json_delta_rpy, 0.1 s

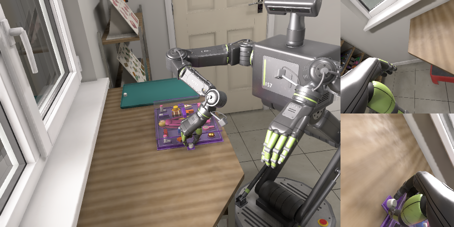R 438 -150 28, -7 -24 -97, 97 -26 0, 9, tips 15 30 124, 15 64 126, 7 44 66, -10 41 59, -22 40 53. L 454 289 241, 0 0 -100, -100 0 0, 96, tips 15 12 123, 21 -106 124, 4 -106 125, -13 -107 122, -28 -104 102. Base. Camera 1033 702 762, -45 -75 -49, -82 56 -11

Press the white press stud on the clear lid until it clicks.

{"right": {"grip": 0.17, "thumb": {"thumb_x": -0.1, "thumb_y": -1.9, "thumb_z": 0.0}, "index": {"index_x": 0.7, "index_y": 2.0, "index_z": -1.0}, "middle": {"middle_x": 0.1, "middle_y": -0.1, "middle_z": 1.8}, "ring": {"ring_x": 0.1, "ring_y": 0.0, "ring_z": 1.8}, "little": {"little_x": -0.2, "little_y": 0.2, "little_z": 2.3}}}
